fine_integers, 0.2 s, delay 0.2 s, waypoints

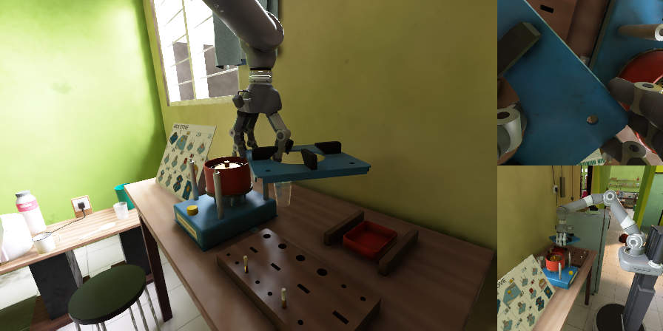R 678 -41 262, -1 9 -100, -10 99 9, 90, tips 0 -59 176, 30 33 178, 0 55 178, -30 32 178. Base. Camera 233 -449 400, 67 69 -28, 70 -71 -7
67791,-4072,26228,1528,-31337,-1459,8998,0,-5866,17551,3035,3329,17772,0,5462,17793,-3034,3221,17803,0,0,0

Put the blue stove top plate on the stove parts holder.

69637,-10294,20337,-1892,-31525,-1120,7486,0,-2453,17063,3034,1448,17286,0,3563,17609,-3034,1439,17320,11,0,-4
